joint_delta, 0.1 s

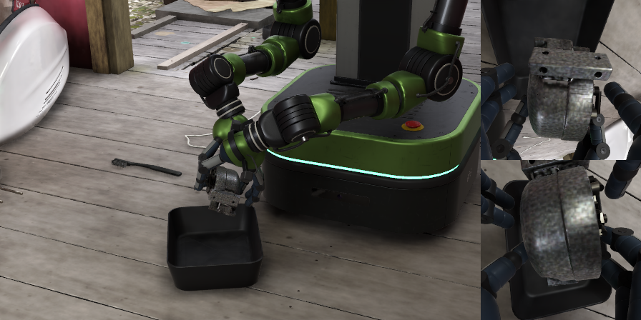R joints 10 -19 116 36 -92 41, 429 -195 184, 57 4 -82, 45 -85 27, 49, tips 0 -36 145, 12 39 146, -12 21 145. L joints -32 10 83 49 -50 140, 472 -170 193, -9 -43 -90, 50 -80 34, 92, tips 0 55 145, 12 -54 147, -12 -54 147. Torso joints 10. Camera 1766 519 939, -81 -41 -42, -44 90 -3

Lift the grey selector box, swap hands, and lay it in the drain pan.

R501499502501500499485t500524494i500474495m500492499 L500500500500501500493t500494500i500505500m500505500
